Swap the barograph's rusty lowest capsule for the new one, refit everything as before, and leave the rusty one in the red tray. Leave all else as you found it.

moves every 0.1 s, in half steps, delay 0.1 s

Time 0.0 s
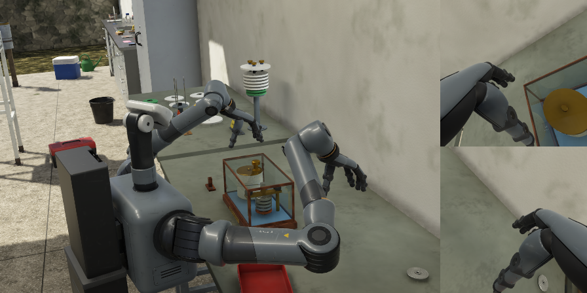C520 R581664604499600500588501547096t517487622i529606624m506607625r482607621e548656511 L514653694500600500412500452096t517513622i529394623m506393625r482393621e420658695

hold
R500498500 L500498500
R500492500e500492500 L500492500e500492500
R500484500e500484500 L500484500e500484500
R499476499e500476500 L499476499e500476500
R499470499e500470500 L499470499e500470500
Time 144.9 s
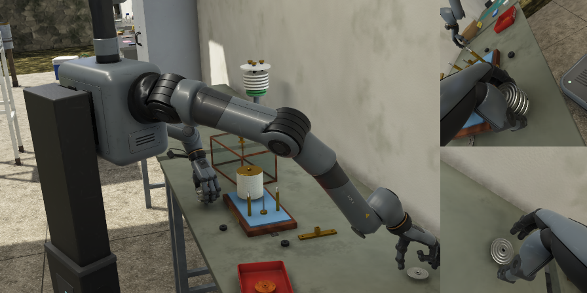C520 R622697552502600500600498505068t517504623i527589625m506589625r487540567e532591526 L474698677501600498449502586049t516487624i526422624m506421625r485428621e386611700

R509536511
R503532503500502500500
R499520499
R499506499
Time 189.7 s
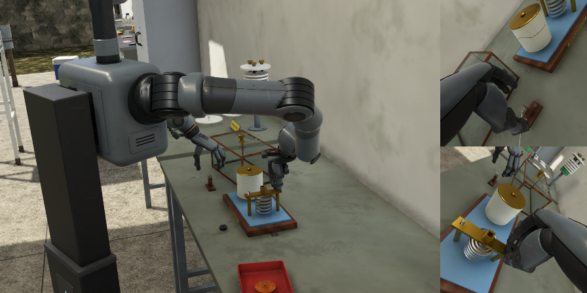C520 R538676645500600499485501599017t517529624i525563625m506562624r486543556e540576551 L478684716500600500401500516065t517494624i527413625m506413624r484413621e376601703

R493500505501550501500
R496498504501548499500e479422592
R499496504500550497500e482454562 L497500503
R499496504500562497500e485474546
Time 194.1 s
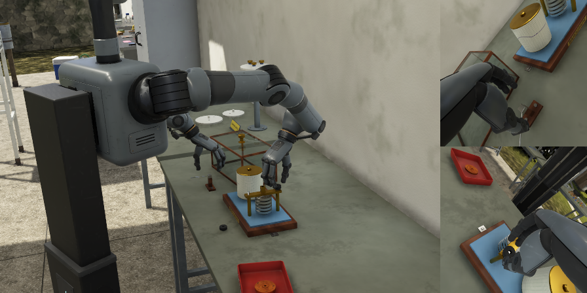C520 R538673645500600501427500432030t517523623i526570625m506570625r487540566e528580596 L478685716500600500401500516065t517494624i527413625m506413624r484413621e376601703

R497500503499390499500
R497500503499390499500e487460518
R497498503499390499500
R497498503500390500500
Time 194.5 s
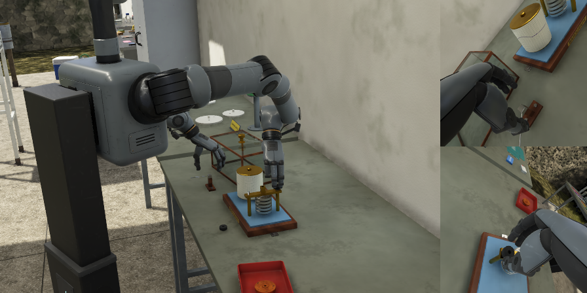C520 R538673645500600500501500400030t517523623i526570625m506570625r487540566e524574602 L478685716500600500401500516065t517494624i527413625m506413624r484413621e376601703

R499498501500392500500
R499502499500392500500
R499506499500392500500e512462478
R499510499499392499500e518470468
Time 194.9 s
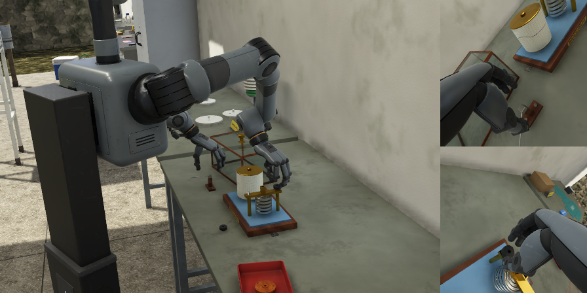C520 R538673646500600500575500434030t517523623i526570625m506570625r487540566e523561602 L478684716500600500401500516065t517494624i527413625m506413624r484413621e376601703

R499512499500392500500e522476461
R499512499500398500500e525482455
R497508500501438499500e517490469
R500502500501480499500
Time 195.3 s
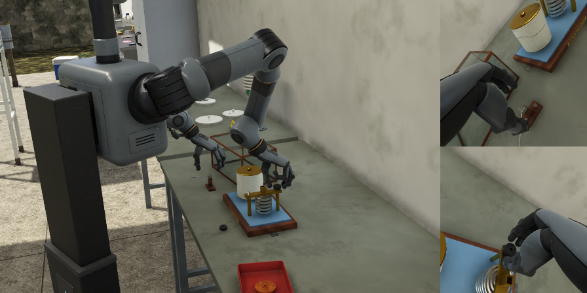C520 R538675645501600499600499510030t517523623i526570625m506570625r487540566e528556594 L478685716500600500401500516065t517494624i527413625m506413624r484413621e376601703

R501500501
hold
hold
hold
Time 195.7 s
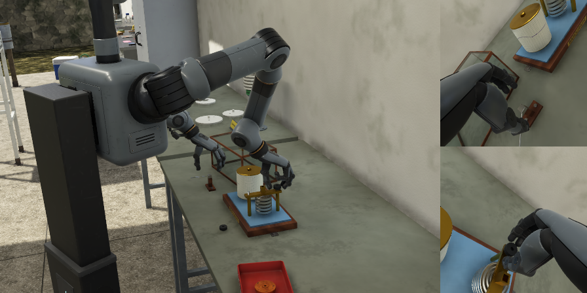C520 R538675646502600499598499519030t517523623i526570625m506570625r487540566e529555592 L478685716500600500401500516065t517494624i527413625m506413624r484413621e376601703

R503500500t500504500i500495500m500495500
R504500501500502500500
R503500500500504500500i500495500m500495500
Rt500500501i499495500m500495500
